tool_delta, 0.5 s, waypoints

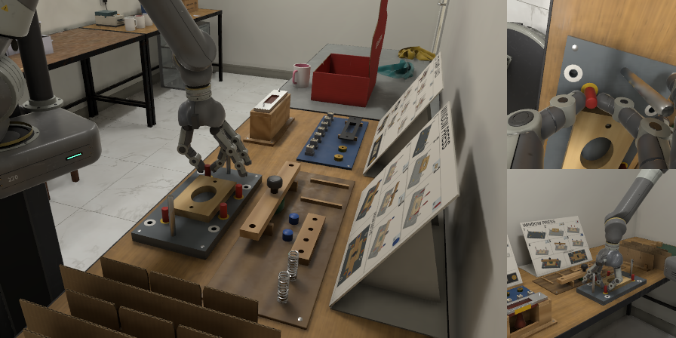R -107 503 984, 8 100 0, 99 -8 -13, 10, tips 0 -18 175, 30 96 176, 0 15 178, -30 94 177. Base. Camera 1364, 1 46 89, 100 -2 0

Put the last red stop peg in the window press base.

R500500503500500500504t500497500i500500500m500503500r500500500 B500500500
